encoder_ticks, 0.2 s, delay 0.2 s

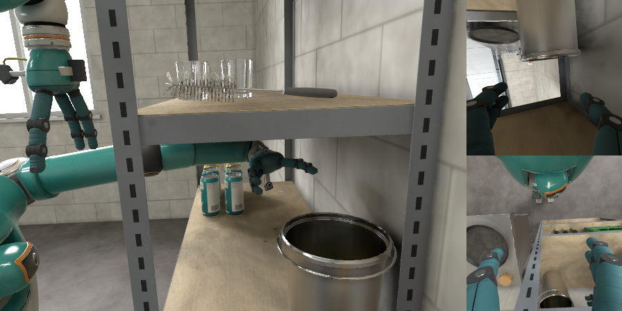R joints 152 49 -87 88 143 -102 -15, 304 -24 371, 0 0 -100, 0 100 0, 126, tips 0 -75 146, 12 74 147, -12 74 147. L joints 110 21 131 39 147 108 -18, 677 165 252, 25 -97 -8, 96 23 16, 114, tips 0 66 145, 12 -65 147, -12 -65 147. Torso joints 475. Camera 558 -506 461, 1 97 -22, 100 -2 -4
3782,2608,1057,3044,3678,884,1873,126,0,-75,146,12,74,147,-12,74,147,3305,2292,3537,2490,3721,3279,1846,114,0,66,145,12,-65,147,-12,-65,147,475

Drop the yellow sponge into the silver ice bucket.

done
